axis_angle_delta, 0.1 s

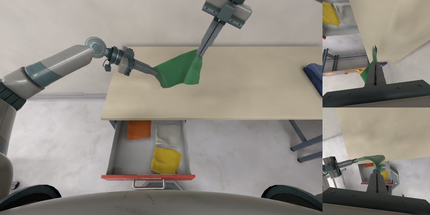R 589 -149 1218, -1 29 -96, -30 -91 -28, 2. L 628 32 1083, 10 -84 -54, 99 12 1, 3. Base. Head 0 55. Camera 129 0 1510, 57 0 -82, 0 -100 0

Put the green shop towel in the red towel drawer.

right position: -0.2 -1.4 -2.3; rotation: 0.94 -0.18 0.28 5.3; gripper: 0.0
left position: -0.7 1.2 2.6; rotation: 0.99 0.12 -0.04 13.1; gripper: 0.0
base: 0.0 0.0 0.0
